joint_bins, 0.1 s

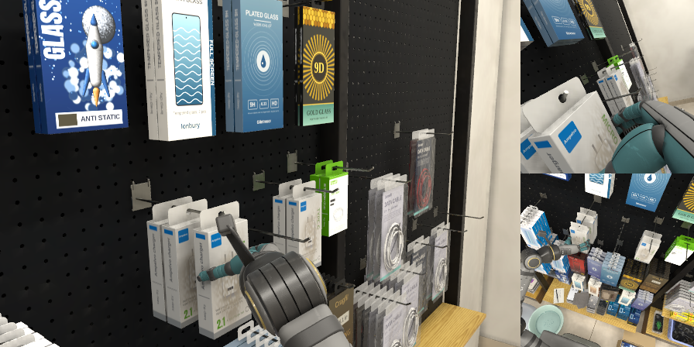R joints 100 -66 52 78 39 59 100, 536 89 1269, 94 -3 -33, -2 -100 3, 72, tips 12 -5 105, 17 79 106, 3 79 106. Torso joints 461. Camera 100 545 1510, 63 -76 -18, -77 -64 -2

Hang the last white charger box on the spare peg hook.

133 129 131 122 129 128 130 178 128 128 128 128 128 128 128 128 128 128
